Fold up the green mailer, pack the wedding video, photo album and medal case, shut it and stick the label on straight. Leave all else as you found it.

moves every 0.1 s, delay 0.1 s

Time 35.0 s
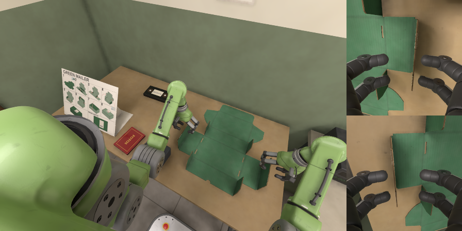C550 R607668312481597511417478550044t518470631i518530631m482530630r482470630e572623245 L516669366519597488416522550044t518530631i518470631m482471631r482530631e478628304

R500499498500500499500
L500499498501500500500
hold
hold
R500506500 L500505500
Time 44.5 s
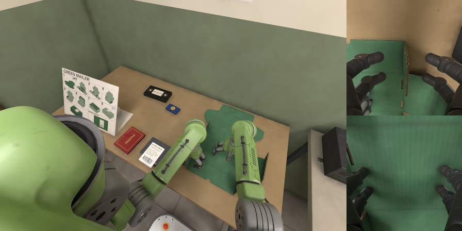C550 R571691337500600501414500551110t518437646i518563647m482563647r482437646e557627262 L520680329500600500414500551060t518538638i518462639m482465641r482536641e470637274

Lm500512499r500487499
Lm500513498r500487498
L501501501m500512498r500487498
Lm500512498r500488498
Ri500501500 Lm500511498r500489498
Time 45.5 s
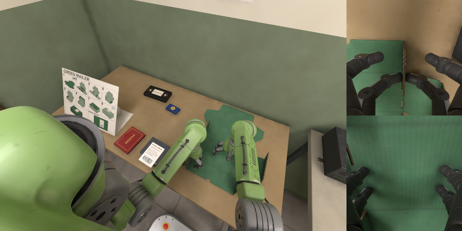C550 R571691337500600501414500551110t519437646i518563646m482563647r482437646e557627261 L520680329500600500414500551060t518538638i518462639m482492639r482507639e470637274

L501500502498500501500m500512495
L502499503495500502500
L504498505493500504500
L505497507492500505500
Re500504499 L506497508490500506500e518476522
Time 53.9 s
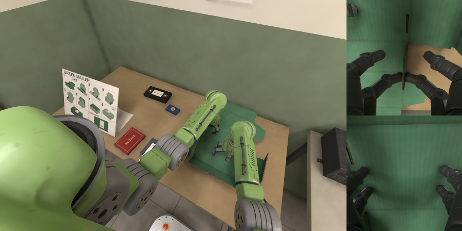C550 R571693337500600501414500551110t519437647i518563646m482563646r482437647e557628261 L550680376509599515415500552059t518538647i518462647m482493640r482507640e497622307

L483499470508500496500
Rr500507502 L481503468500500501500
L483507472491500506500e494504491
L487511478487500508500e502499503
Rt499500499i500494502r500507501 L491513484487501508500
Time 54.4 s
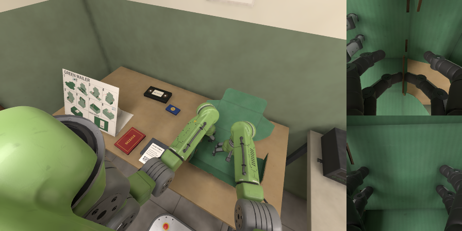C550 R571692337500600501414500551110t519437647i518563647m482563647r482437647e557628261 L543679363513597521414500552059t518538647i518462647m482493640r482507640e486631293

L493512488489501507500
L494511491490500506500
L496510494492500505500
Rt500500501r500507502 L498507497495500503500
Ri500493502 L499505498497500502500
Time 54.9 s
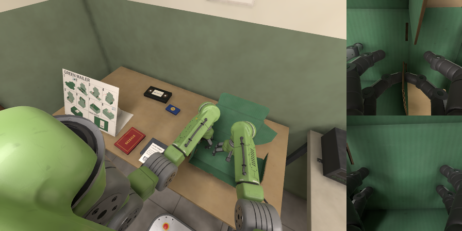C550 R571692337500600501414500551111t518437646i518564647m482563647r482437646e557629261 L539684357502600503415500552059t518538647i518462647m482493640r482507639e489629296

hold
Rt501500500
Rr500507502
R500510496t501503500i500494501m500497500r500507501
R500503496t500508500i500491500m500491500r500510500 L500503499
R500493496t500512500i500488500m500488500r500513500 L500505499
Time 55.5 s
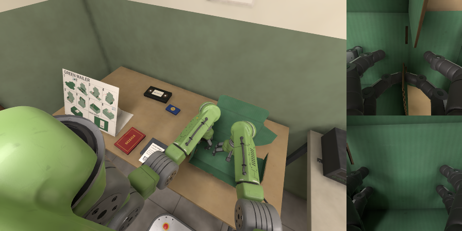C550 R571692337500600501414500551111t519437646i518564647m482563647r482437646e557628261 L538685356500600501415500552059t518538647i518462647m482493640r482507639e489628297

R500477497t500510500i500488500m500487500r500513500 L499504499
R501462499t500506500i500488500m500488499r500513498
R501456499t500504500i500488496m500488494r500513493
R501455498500499500500t500504500i500488492m500492496r500506497
R502461493t500507499i500494495m500494494r500504495
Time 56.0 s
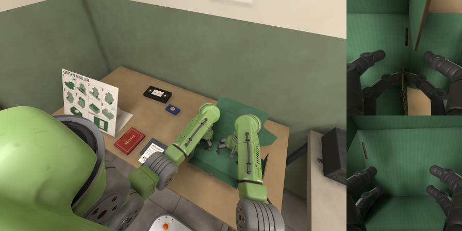C550 R571679336500600501414500551079t519450647i518545646m482544645r482458644e557625260 L538686355500600500415500552059t518538647i518462647m482493640r482507639e488628295

R504470486t500509494i500497496
R507483476t500505496i500499499m500499499r500501499
R509493467t500511501i500483495m500484495r500516495
R510498458t500499500i500500499m500500499r500500499
R511500454t500503498i500499500m500499500r500501500
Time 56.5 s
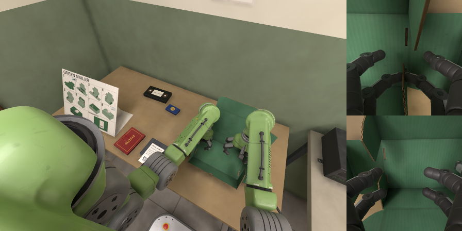C550 R574665326500600501414500551057t519461643i518534639m482535639r482465639e557622252 L538686355500600500415500552059t518538647i518462647m482493640r482507639e488628295

R511501457t500498495i500508501m500508501r500492501
R508502465t500500496
R505509477
R503517487
R502524494
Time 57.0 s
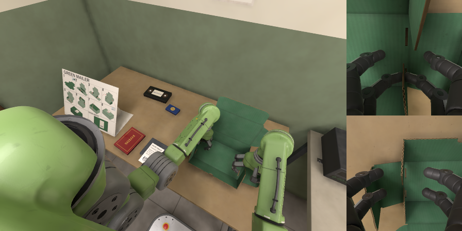C550 R579667307500600501414500551059t519462639i518537638m482537638r482462638e555626236 L538686355500600500415500552059t518538647i518462647m482493640r482507639e488628296

R501528498
R500524499
R499517499
R499509499
hold
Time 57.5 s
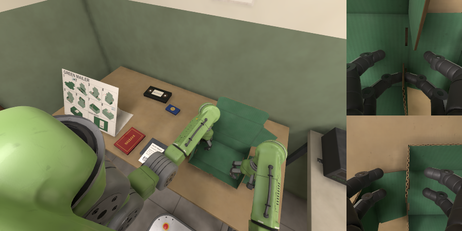C550 R579679305500600500414500550059t519462639i518537638m482538638r482462638e554632234 L538686355500600500415500552059t518538647i518462647m482493640r482507639e488628296

hold
Rm500493504r500507504
hold
Rm500491502r500509502
Rm500488500r500512500
Rm500488499r500513499
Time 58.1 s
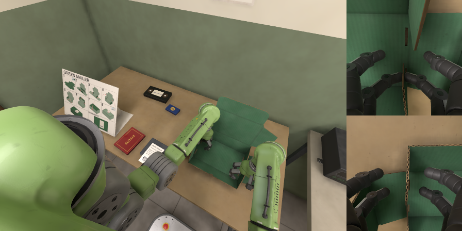C550 R579680305500600500414500551059t519462639i518537638m482531642r482468642e554632233 L538686355500600500415500552059t518538647i518462647m482493640r482507639e488628296

Rm500488499r500512499
Rm500488498r500512498
Rm500488498r500512498
Rm500488497r500512497
Rm500488497r500512497
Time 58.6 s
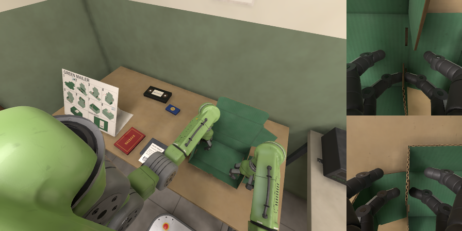C550 R579680305500600500414500551059t519462639i518537638m482513640r482487640e554632233 L538686355500600500415500552059t518538647i518462647m482493640r482507639e488628296

Rm500489497r500512497
Rm500488496r500512496
R500501501m500488495r500512495
R503503506r500512494
R507506512
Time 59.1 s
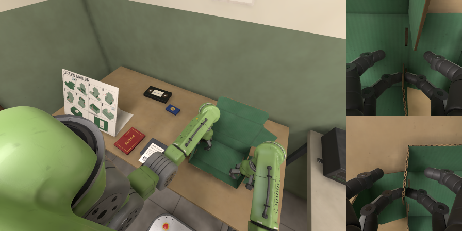C550 R579680305500600500414500551059t519462639i518537638m482507640r482493640e554632234 L538686355500600500415500552059t518538647i518462647m482493640r482507639e488628296

R511513517
R512518519
R509519515
R505516509
R502509504
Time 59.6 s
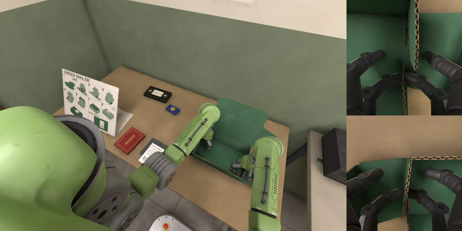C550 R584686314500600500414500551059t519462639i518537638m482507640r482493640e558632242 L538686355500600500415500552059t518538647i518462647m482493640r482507639e488628296

R501504500
R500502499
hold
Lt500490500i500508500
Lt500484502i500509502
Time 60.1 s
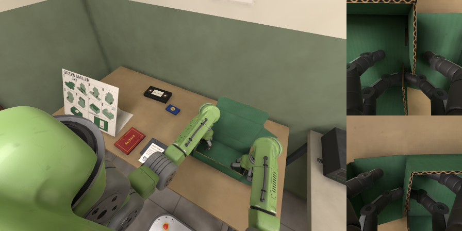C550 R585688315500600500414500551059t519462639i518537638m482507640r482493640e558633243 L538686355500600500415500552059t518538647i518462647m482493640r482507639e488628296

Lt500481500i500518496
Lt500480498i500518496
Lt500480496i500517495
Li500516494
Li500516493
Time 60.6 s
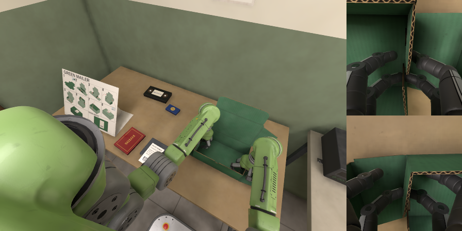C550 R585688315500600501414500551059t519462639i518537638m482507640r482493640e558633243 L538686355500600500415500552010t518510646i518484644m482493640r482507639e488628296

Lt500496499i500515492
hold
hold
Lt500494497i500514492
Rt500507507i500502503m500510501r500490501 Lt500491495
Ri500499503m500512502r500492499 Lt500488493i500514493
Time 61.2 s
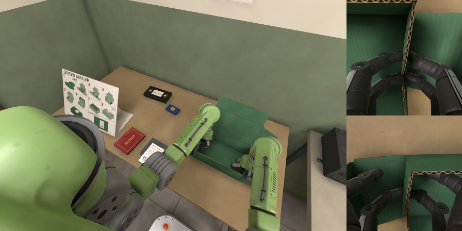C550 R585688315500600501414500551059t519462639i518537638m482507640r482493640e558633243 L538686355500600500415500552000t518506646i518492641m482493640r482507639e488628296

Rt500507506i500507502m500517506r500492498 Lt500485492
Ri500517500m500517505r500487503 Lt500484491
Ri500517500m500517504r500485505 Lt500483491
Ri500517498m500518502r500490504
Ri500513499m500518501r500494503
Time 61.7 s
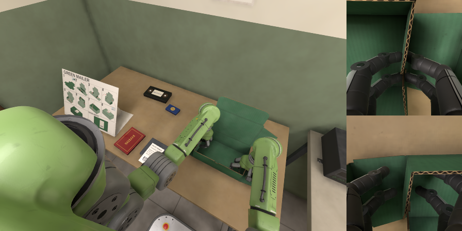C550 R585689315500600500414500551065t519470647i518552641m482528645r482477642e558633243 L537686355500600500415500552000t518504644i518491641m482493640r482507639e488628296

Ri500510499m500518500r500497503
Ri500507500m500518499
Ri500506500m500518498
Ri500506501m500518497
Ri500506500m500518495
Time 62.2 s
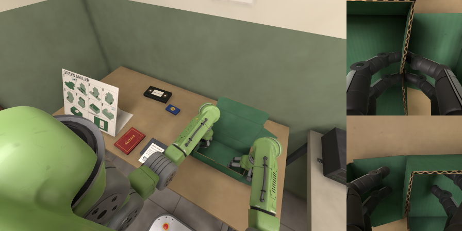C550 R585689315500600500414500551081t519470647i518567640m482556646r482471646e558633243 L537686355500600500415500552000t518504644i518490641m482493640r482507639e488628296

Ri500506500m500517495
R500496499i500506500m500513496
R500489499i500506499m500510497
R500481500i500506499m500508498
R499473500i500507498m500507498
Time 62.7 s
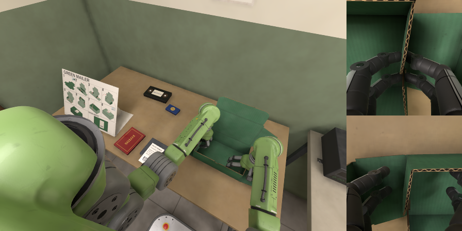C550 R585686315500600500414500551090t519470647i518577640m482579640r482471646e558632243 L537686355500600500415500552000t518504644i518490641m482493640r482507639e488628296

R501467499i500506499m500507498
R504463497500500502500i500506498m500506497
R511465493502500505500i500506498m500506497
R520469489505500509500i500506498m500506497
R528475485507500513500i500506498m500505498
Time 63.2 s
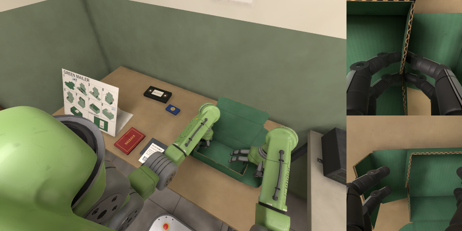C550 R587669314497600502414496550100t519470647i518587638m482590636r482471646e560625243 L538686355500600500415500552000t518504644i518490641m482493640r482507639e488628296

R534479482508500516500i500506497m500505497
R534485481509500517500t500501500i500506496m500505497
R529491484510500516500i500506496m500505497
R521496488508500514500i500505497m500505497
R513499492506500510500t500501499i500504497m500504496
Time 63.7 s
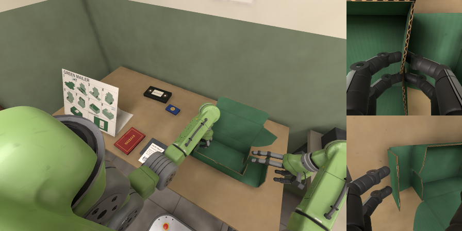C550 R603659306469593518420464547109t519471647i518596633m482599631r482471646e571618239 L537686355500600500415500552000t518504644i518490641m482493640r482507639e488628296

R507500495503500505500t500501499i500504497
R502500497501500502500t500501499i500504497m500502498
Rt500501499
hold
Rt500501500
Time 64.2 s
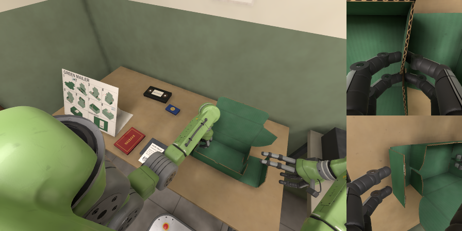C550 R607659303459588524424453545114t519473645i518603628m482604628r482471646e575617238 L537686355500600500415500552000t518504644i518490641m482493640r482507639e488628296

R499503500501500501500
R500509499502500503500
R501518498504501506500
R501528498505501509500 L500502500
R499536499506500511500
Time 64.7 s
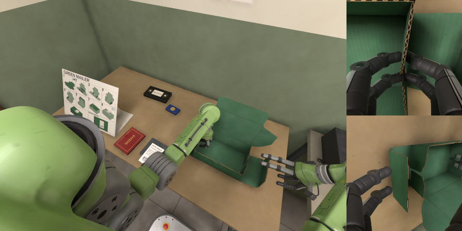C550 R607664303454584528428446543114t519473645i518603628m482604628r482471646e576619238 L537686355500600500415500552000t518504644i518490641m482493640r482507639e488628296

R497543501507500511500
R496543502507500510500
R495536502506501508500
R491526504504501506500 L501502499
R486514507503501504500
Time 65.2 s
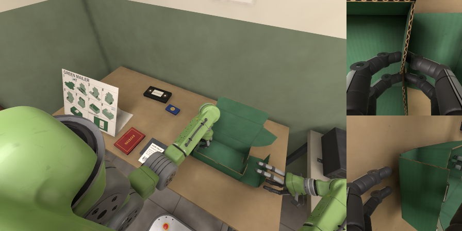C550 R604685304438570536440429536114t519473645i518603628m482604628r482471646e580628238 L537686355500600500415500552000t518504644i518490641m482493640r482507639e488628296

R481503510 L501502499
R479493511500500499500 L502502499
R481485510499500498500 L502502499
R485479508499500498500t500501499 L502501498
R486479508498500498500t500505496 L502501498
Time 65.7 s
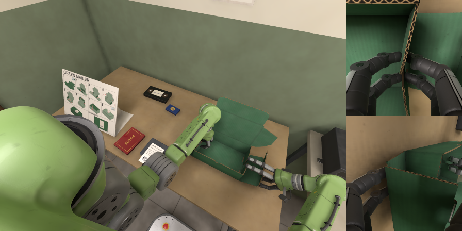C550 R595683310438569537440428535114t519473645i518603628m482604628r482471646e576630238 L538686355500600500415500552000t518504644i518490641m482493640r482507639e489628296

R483485509498500497500t499505496 L502502498
R482492509t499506496 L503501498
R484497509499500499500t499507496e493505501 L503501498e502498501
R488499507499500499500t500508496 Le502499501
Rt501507498
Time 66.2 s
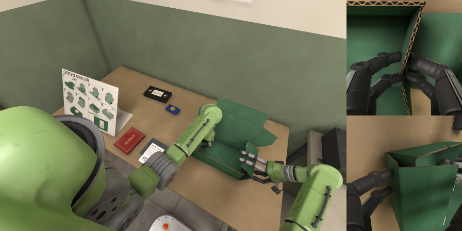C550 R587678314441573535437432538108t518479640i518603628m482604628r482471646e570629238 L539686354500600500415499552000t518504645i518490641m482493640r482507640e489628296

Rt502503501
Rt502497505
Rt502491507
Rt501487507
Rt499496503i500489509m500489509r500508502
